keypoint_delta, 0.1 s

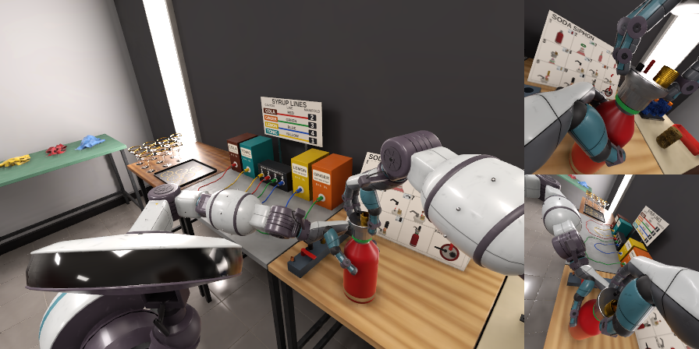R 213 456 625, -1 100 1, -26 -1 97, 65, tips 21 13 153, 30 98 154, 6 99 154. L 220 590 621, 56 49 -66, -76 -1 -65, 84, tips 21 -6 153, 30 -109 155, 5 -112 155. Base. Camera 1577, -5 43 90, 99 11 0

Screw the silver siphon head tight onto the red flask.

R499500499476500515524499491t503531495i499480497m501488498 L500500500511500510488500491t502469498i499520499m500513499
